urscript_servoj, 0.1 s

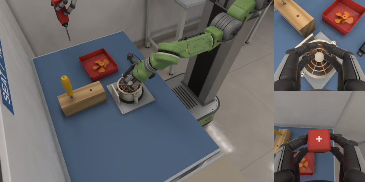R joints 4 7 63 54 35 -94 110, 724 -218 297, 70 6 -71, 8 -100 0, 35, tips 18 -26 145, 18 25 146, -18 25 146, -18 -26 146. L joints 7 -20 63 57 58 -90 62, 581 130 95, 44 -46 -77, -72 -69 -1, 10, tips 19 14 144, 18 -12 144, -18 -19 146, -18 19 146. Torso joints 744. Base. Camera 818 650 747, -30 -54 -79, -88 48 1
servoj([0.0742, 0.1241, 1.0946, 0.9346, 0.6052, -1.6468, 1.9280]) # right
rq_move(184) # right
set_thumb([0.018, -0.026, 0.145]) # right
set_index([0.018, 0.025, 0.146]) # right
set_middle([-0.018, 0.025, 0.146]) # right
set_ring([-0.018, -0.026, 0.146]) # right
servoj([0.1203, -0.3535, 1.1017, 0.9928, 1.0136, -1.5712, 1.0774]) # left
rq_move(235) # left
set_thumb([0.019, 0.014, 0.144]) # left
set_index([0.018, -0.012, 0.144]) # left
set_middle([-0.018, -0.019, 0.146]) # left
set_ring([-0.018, 0.019, 0.146]) # left
set_torso([0.744])
set_base([0.000, 0.000, 0.0000])

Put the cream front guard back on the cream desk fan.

servoj([0.0742, 0.1228, 1.0970, 0.9358, 0.6062, -1.6495, 1.9294]) # right
rq_move(214) # right
set_thumb([0.018, 0.003, 0.133]) # right
set_index([0.019, -0.017, 0.124]) # right
set_middle([-0.017, -0.017, 0.124]) # right
set_ring([-0.017, 0.015, 0.126]) # right
servoj([0.1207, -0.3583, 1.0996, 0.9958, 1.0125, -1.5662, 1.0728]) # left
set_middle([-0.018, -0.010, 0.144]) # left
set_ring([-0.018, 0.010, 0.144]) # left
set_base([0.000, 0.000, -0.0003])
